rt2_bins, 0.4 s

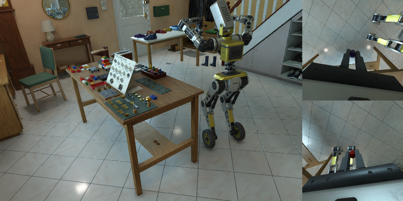R 419 -159 1081, 0 0 -100, 19 -98 0, 16. L 420 80 1082, 0 0 -100, -100 6 0, 17. Base. Camera -1790 1191 1609, 87 -20 -45, -27 -96 -8

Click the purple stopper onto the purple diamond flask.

0 128 129 128 128 128 128 255 128 129 128 128 128 128 255 155 130 152
